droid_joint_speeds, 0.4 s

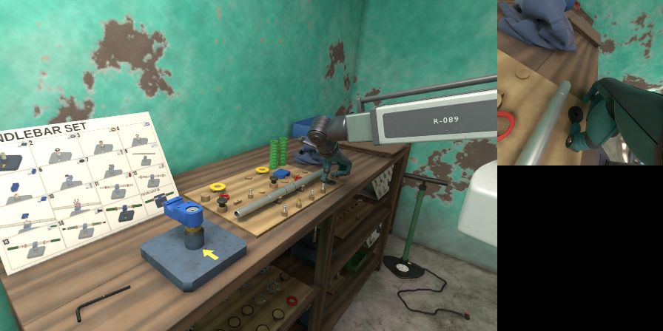R joints -13 74 52 -37 -82 106, 573 3 20, 0 0 -100, 9 -100 0, 23, tips 16 19 106, 16 78 105, 7 36 86, -8 31 78, -18 33 70. Torso joints 687. Base. Camera -53 769 433, 78 -51 -36, -55 -84 2

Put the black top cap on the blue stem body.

[0.00, -0.07, 0.013, -0.01, 0.05, 0.06, 0.75, 0.001, 0.004, -0.002, 0.000, 0.000, 0.000, 0.000, 0.000, 0.000, 0.000, 0.000, 0.000, 0.000, 0.000, 0.000, 0.000, 0.000, 0.000, 0.000]
